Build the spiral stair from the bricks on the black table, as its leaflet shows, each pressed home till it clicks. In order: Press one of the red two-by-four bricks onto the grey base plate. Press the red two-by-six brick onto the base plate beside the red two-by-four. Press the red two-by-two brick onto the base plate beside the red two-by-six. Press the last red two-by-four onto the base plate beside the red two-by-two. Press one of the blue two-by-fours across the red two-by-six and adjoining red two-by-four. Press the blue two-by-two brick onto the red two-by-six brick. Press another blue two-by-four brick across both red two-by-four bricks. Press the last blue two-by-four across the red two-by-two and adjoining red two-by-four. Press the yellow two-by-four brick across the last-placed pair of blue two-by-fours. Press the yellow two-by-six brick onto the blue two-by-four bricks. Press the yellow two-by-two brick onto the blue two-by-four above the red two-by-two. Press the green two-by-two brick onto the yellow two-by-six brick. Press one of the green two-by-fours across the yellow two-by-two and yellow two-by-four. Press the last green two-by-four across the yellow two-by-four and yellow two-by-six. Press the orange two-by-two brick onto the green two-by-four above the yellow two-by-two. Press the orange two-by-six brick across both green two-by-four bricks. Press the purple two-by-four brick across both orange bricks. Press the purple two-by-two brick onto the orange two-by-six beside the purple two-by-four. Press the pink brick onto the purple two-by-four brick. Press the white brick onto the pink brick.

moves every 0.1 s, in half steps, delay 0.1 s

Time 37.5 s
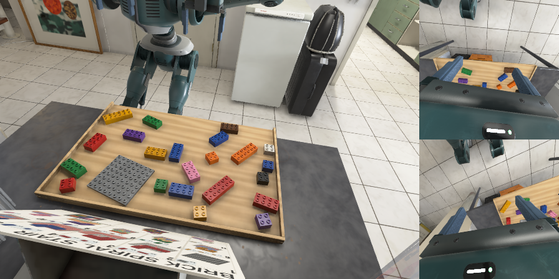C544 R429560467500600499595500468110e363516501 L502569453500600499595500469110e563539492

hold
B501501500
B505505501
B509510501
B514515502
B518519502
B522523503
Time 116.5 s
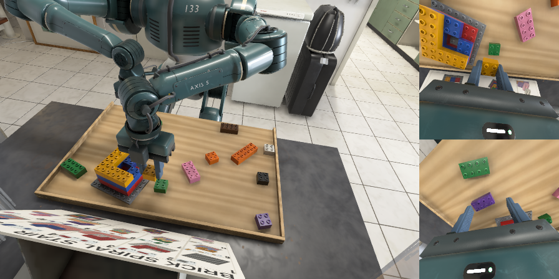C544 R457618396500600499588500452074e390544421 L472612342500600500596500471031e537548380

R516522564 L446500526500518500500
R513522544503502500500e510502493 L463514517500512500500e470502504
R507520521 L483518509
R503516506500500500500 L494514503
L500510500
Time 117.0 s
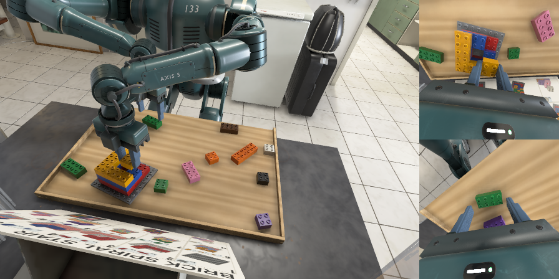C544 R462624411500600500587500450074e392544420 L460612349500600500590500457031e528549381

R500502500
hold
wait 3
L501498501
L500496503
L500498503
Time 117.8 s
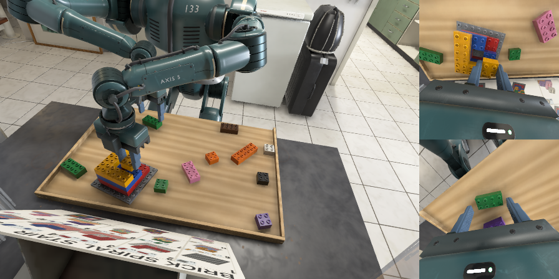C544 R462625411500600500587500450074e392545420 L460614349500600500590500457031e528549381

hold
hold
L501512501
L501524501503500500500
L500530500
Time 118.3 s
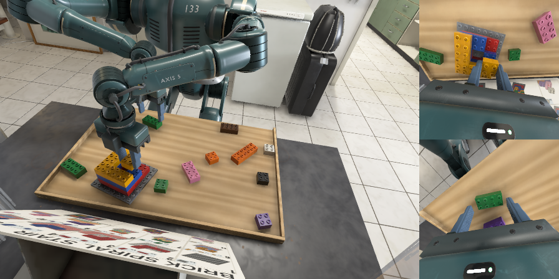C544 R462625411500600500587500450074e392545420 L460614349500600500590500457031e528549381

L499528499
L499520499
L500510500
L500504500
L501506499
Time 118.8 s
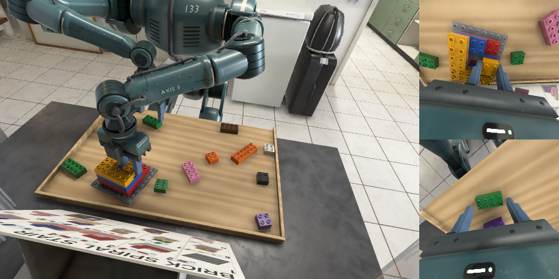C544 R462625411500600500587500450074e392545420 L460620349500600501590501457031e527553380

L500508500
L501512501
L501518501
L501522501
hold
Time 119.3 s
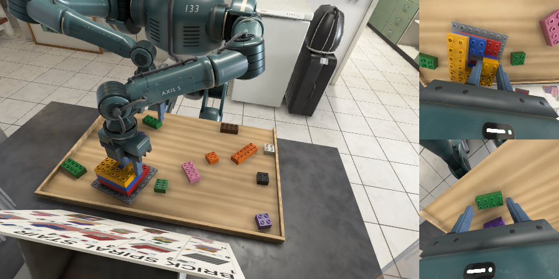C544 R462625411500600500587500450074e392545420 L460621349500600501590501457031e528554380

L501518501501500499500
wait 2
L501510501
L500504500501500499510
L500502500
R500500500
hold
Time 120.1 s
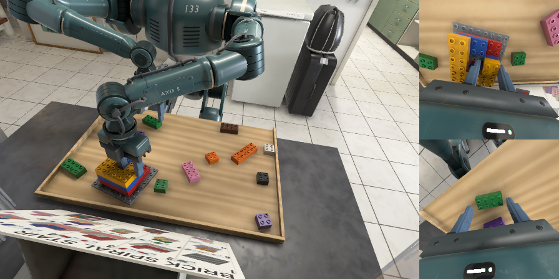C544 R462625411500600500587500450074e392545420 L460621349500600501590500457041e527554380

L500496500
L500474500499500501500
L507456499499496501500e513470501
L535460493499482499500e535468501
L565480485500468500500e558478498
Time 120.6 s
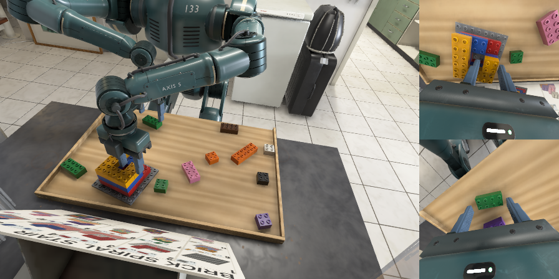C544 R462625411500600500587500450074e392545420 L461617349500600500591500459041e529551380

L576510483500464500500
L569534487500466500500
L548544491500476500500
L528544494500486500500
L511532497
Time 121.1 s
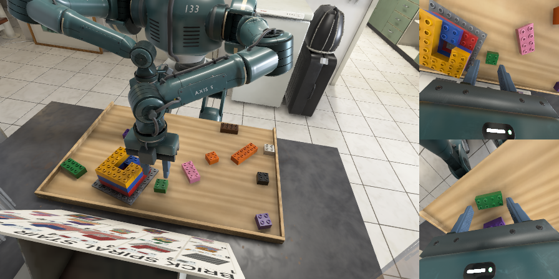C544 R462625411500600500587500450074e392545420 L477620345500600500599500486041e543550380

L503518500
L500508500
hold
hold
hold
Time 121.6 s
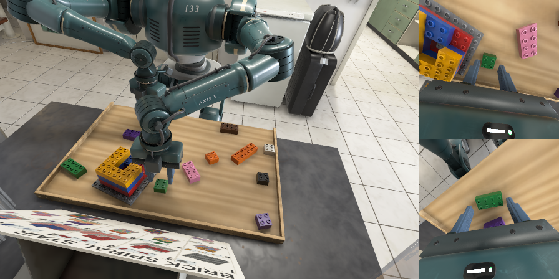C544 R462625411500600500587500450074e392545420 L479625345500600500599500488041e544553380

L499518501500498500500
L499534501
L500538500
L500530500500500500477
L500516500
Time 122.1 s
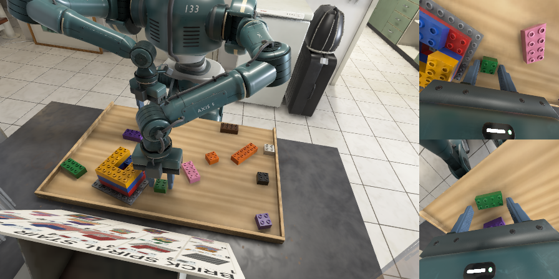C544 R462625411500600500587500450074e392545420 L479631345500600500599500489041e543556379

hold
hold
hold
L500492500
L499478501e501482501
L492450503500502500500e496468501
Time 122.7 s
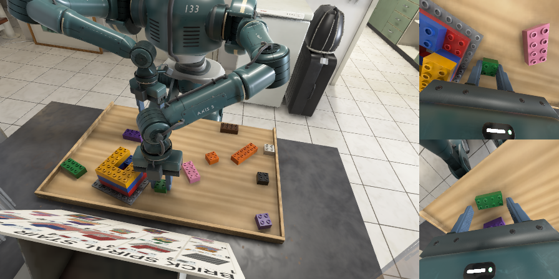C544 R462625411500600500587500450074e392545420 L479632345500600500599500489030e543557379

L480428506500506500500
L463418512500510500500
L446422517501514499500
L422442524501522499500
L405466530500528500500e419486508
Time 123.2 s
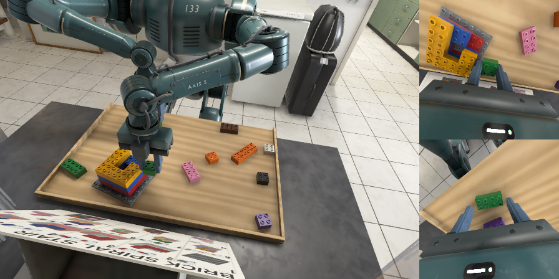C544 R462625411500600500587500450074e392545420 L471614348500600500598500482030e538548380

L405482530500528500500e419492513
L417490527499524501500
L436504522499518501500
L456516513500512500500
L477520506
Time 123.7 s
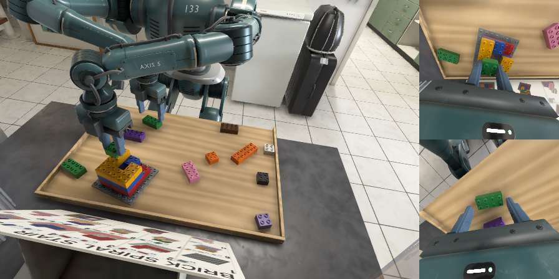C544 R462625411500600500587500450074e392545420 L449609355500600500592500460030e518547383

L493516501
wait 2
L500500500
hold
R500502500 L500502500
R499518499 L504510499
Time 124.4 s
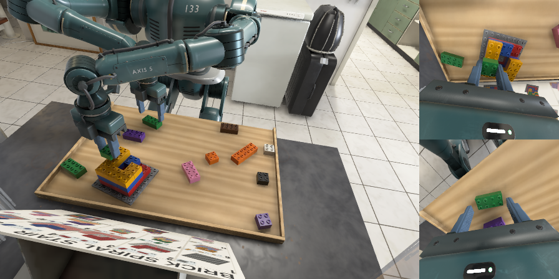C544 R462625411500600500587500450074e392545420 L446612356500600500591500458030e515550384

R500534497500502500500 L507516496501502501500
R500536497 L506516497
R500528500500500500476 L501510499
R500516503 L499506501
R500506500 L500506500
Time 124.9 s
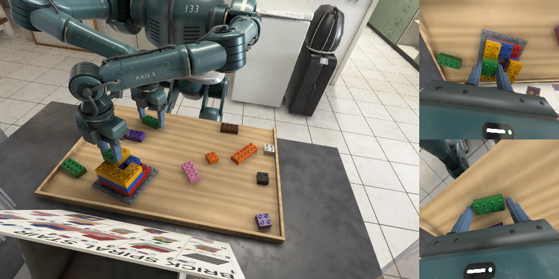C544 R462632411500600500586500449071e393549418 L447615356500600501590501457030e516551383

L500508500
L501514501501500499500
L501518501
L501522501
hold
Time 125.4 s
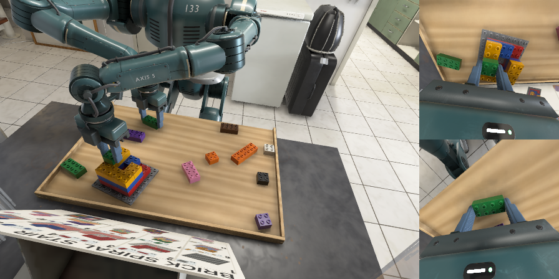C544 R462633411500600500586500450063e393550418 L446616356500600501590501457030e516552383

hold
L501510501
L500504500501500499510
L500502500
hold
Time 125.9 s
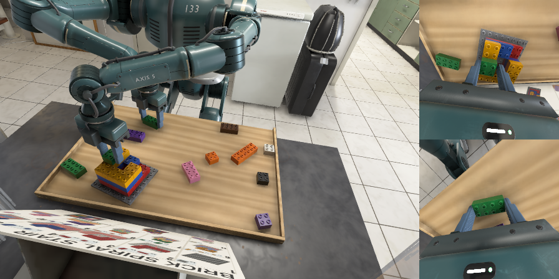C544 R462633411500600500586500450063e393550418 L447616355500600501590500457040e516552383

hold
L500498500
L500476500e500480503
L506456500499500501500
L534458500499508501500
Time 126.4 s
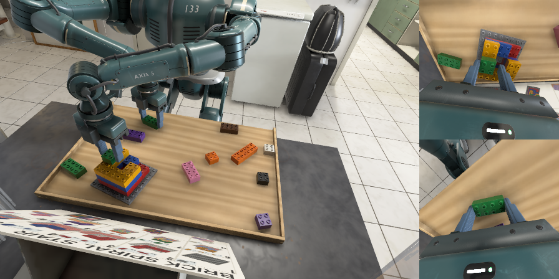C544 R462633411500600500586500449063e393550418 L446613356500600501590500457040e516551383

L568474502500518500500
L593494505500524500500
L605508508500528500500e607490491
L609520512501528499500e610496499
R500500500 L609524518501530499500e609504506
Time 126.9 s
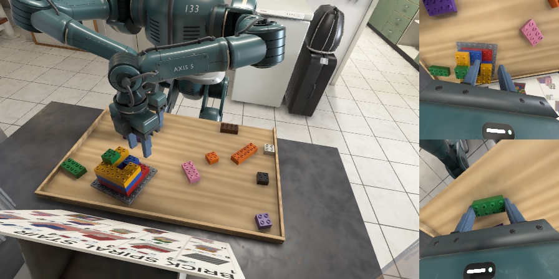C544 R462633411500600500586500450063e393550418 L468610357500600499580500440040e537546381

R500492500 L608528525501530499500e609506515
R500480494500504500500 L606526532501528499500
R498466470500518500500 L603526538501528499500
R500458441500536500500 L601526540503530500500
R498456417500552500500 L592526540503526500500
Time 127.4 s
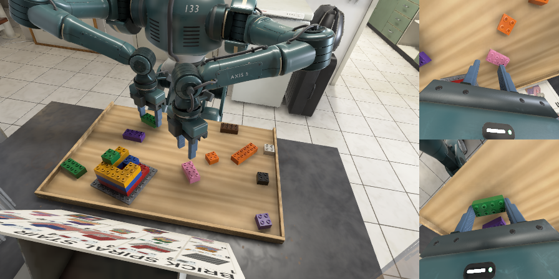C544 R462627406500600500581500441063e392548419 L497617365500600500561500421040e566548385

R497456404500562500500 L579524536501522499500
R498456397500566500500e525482491 L558524529501518499500
R498458394499566501500 L541522521500512500500
R497460395499566501500 L521518510
R497460395499566501500 L506516503
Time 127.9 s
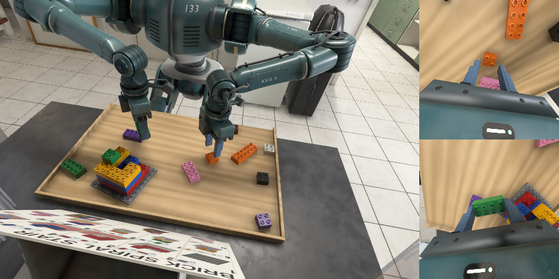C544 R461615380500600501534501406063e397543417 L515623372499600500546500411040e585552395

R495462394499566501500 L500510500501500499500
R497462395497566500500
R497468404497560500500
R498480417497552500500
R500500435499540501500
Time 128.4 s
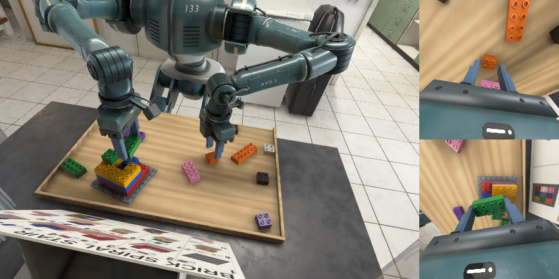C544 R459605353500600500474501403063e412544412 L515625373500600500546500411040e585553395

R498516456499528501500
R498520476499514501500
R499518490
hold
hold
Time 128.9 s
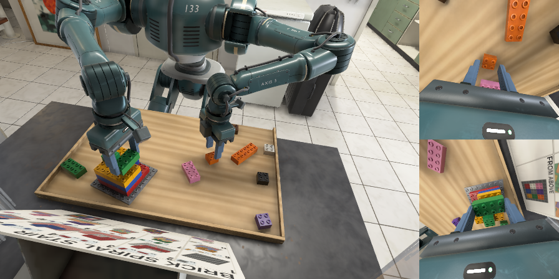C544 R459608344500600500458500409063e424549410 L515625372500600500546500411040e585553395

hold
R496524501499502499500
R493544501
R494536503
R499514501
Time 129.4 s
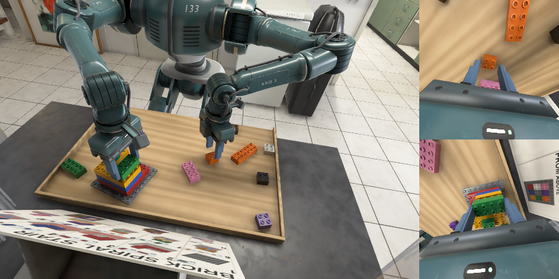C544 R458614344500600500457500410063e422551410 L515625372500600500546500411040e585553395

R500506500
R500506500
R500512500
R499522501
R500532503503500500500
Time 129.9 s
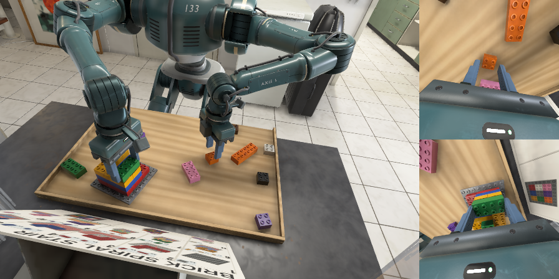C544 R458616345500600499457499410063e421552410 L515625373500600500546500411040e585553395

R500538503
R500536503
hold
hold
R499518501
R500504500501500501510
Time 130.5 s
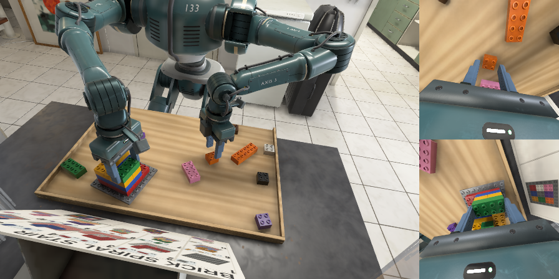C544 R458617345500600499457499410063e422553410 L515625373500600500546500411040e585553395

R500502500
L500498500
hold
R501498501
R500476500
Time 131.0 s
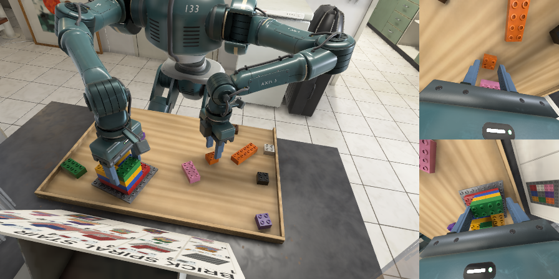C544 R458617345500600500457500410073e422553410 L515625373500600500546500411040e585553395

R494456500
R468458507500502500500
R436472516500506500469
R412488523500506500500e414474522
R401502526500506500500e411480527 Le499492499
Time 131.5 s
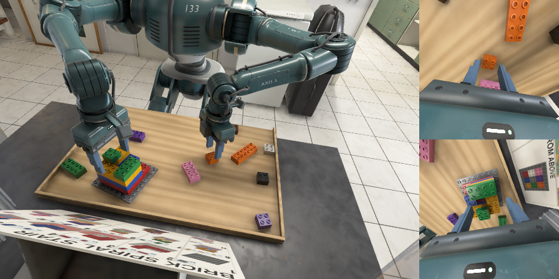C544 R449608347500600499454499411068e414548411 L515625373500600500546500411040e585553395

R401520526501506499500
R407536523501506499500
R422552519501506501500
R438556515
R453548513500504500500
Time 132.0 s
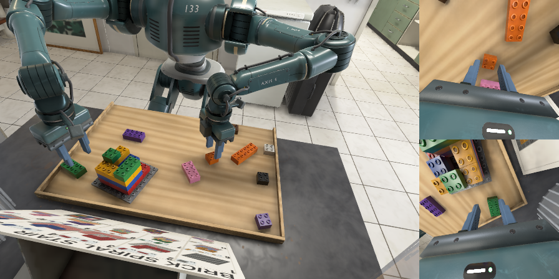C544 R425617353500600500450500414042e393547419 L515625373500600500546500411040e585552395

R468536510
R484524504
R494516500
R500508500
hold
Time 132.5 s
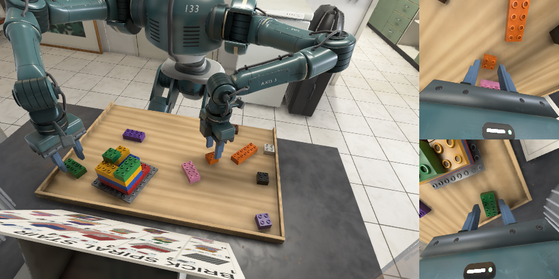C544 R419625355500600500448500414042e388552421 L515625373500600500546500411040e585552395

hold
hold
R499516501
R497532503500502500500
R497538503
R499530501
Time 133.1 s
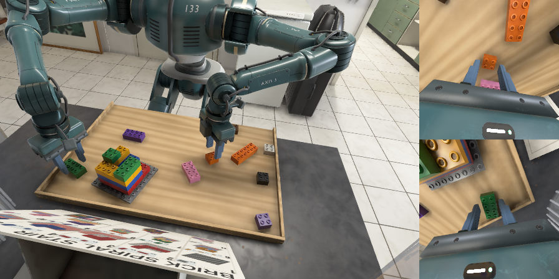C544 R418628355500600500448500415042e388554421 L515625373500600500546500411040e585552395

R500516500
hold
hold
R500500500500500500476
hold
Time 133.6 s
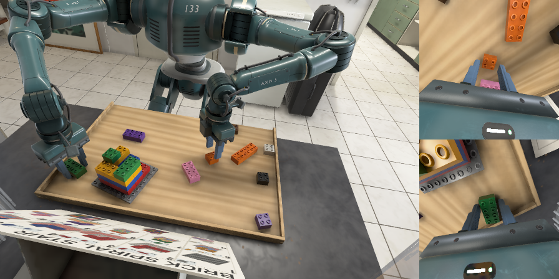C544 R418632355500600500448500415041e388556420 L515625373500600500546500411040e585552395

hold
hold
R500498500
R500480500
R504460499
R516444493500498500500
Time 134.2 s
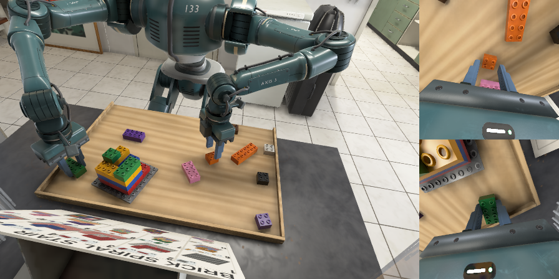C544 R418631355500600500448500415031e388555421 L515625373500600500546500411040e585552395

R530436490
R541428487500496500500
R548422483500494500500e540460486
R561432478500494500500
R571448474500494500500
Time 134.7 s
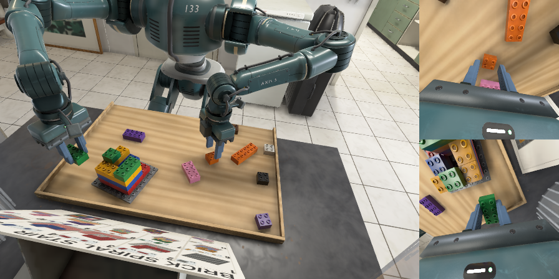C544 R427613352500600500450500413031e393546419 L515625373500600500546500411040e585552395

R573470474500492500500
R572488476500492500500
R555506481500494500500
R537516486500496500500
R517516491
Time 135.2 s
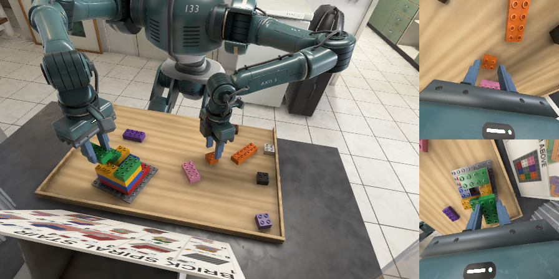C544 R445606346500600500456500410031e411546412 L515625373500600500546500411040e585552395

R506514497
hold
hold
hold
R501504504
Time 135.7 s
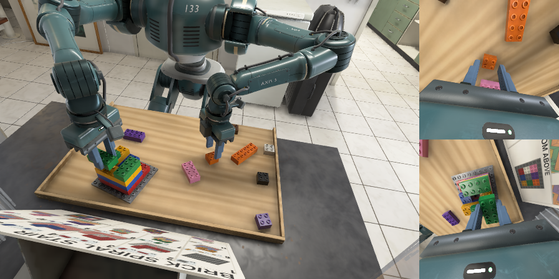C544 R447608345500600500457500410031e413548411 L515625373500600500546500411040e585552395

R504510507
R503514506
R501516501
R500522500
R501526501
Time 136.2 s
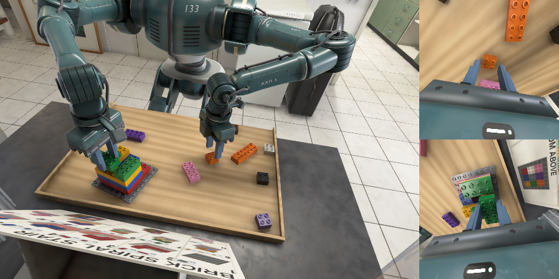C544 R448612346500600500457500410031e412548411 L515625373500600500546500411040e585552395

R501520501
R501516501
R501518501
R501522501
R501528501
R501536501499498499500
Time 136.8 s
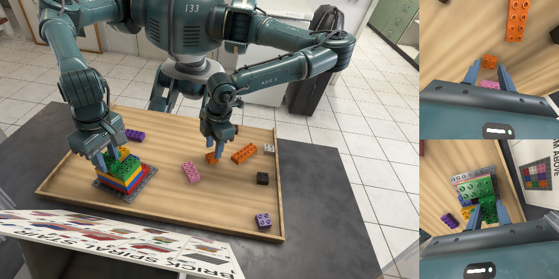C544 R448613346500600500457500410031e413550411 L515625373500600500546500411040e585552395

R503546503500498497500
R501556504500500497500
R501564504
R501568504
R501570504
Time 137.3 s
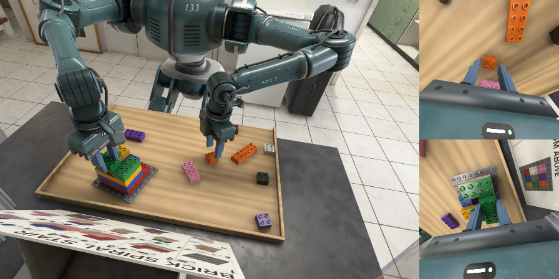C544 R448613346502600500457501410031e412551411 L515624373500600500546500411040e585552395

hold
R499506496500500500500 L499504496
hold
hold
R500502500500500500500
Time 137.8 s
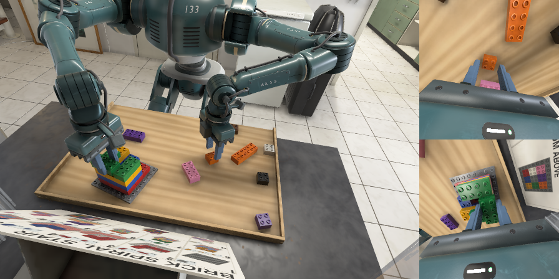C544 R448614345502600501457501410031e412551411 L515625372500600500546500411040e585552395

hold
hold
R501498501
R503498503499500504500
R504500504
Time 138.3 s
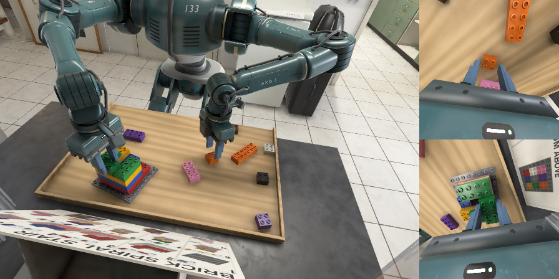C544 R448614345502600501457501410031e413551411 L515625373500600500546500411040e585552395

R506504506499500501500
R503506503
R501506501
R500510500
R499516501500500497500
